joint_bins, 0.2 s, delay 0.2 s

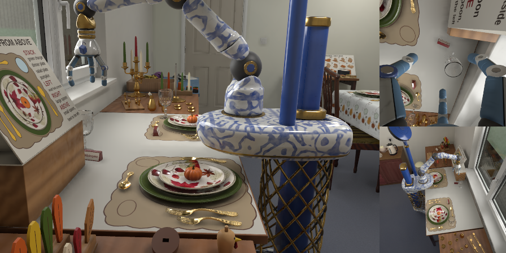R joints -9 40 -19 66 12 76 15, 620 -9 298, -1 0 -100, 92 -40 -1, 109, tips 0 -63 147, 54 31 147, -54 31 147. Torso joints 560. Base. Camera 266 1224 457, -1 -97 -25, -100 0 2

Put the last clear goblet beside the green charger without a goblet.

138 149 129 109 132 126 130 198 128 128 128 128 128 128 128 128 128 128 128 128 128
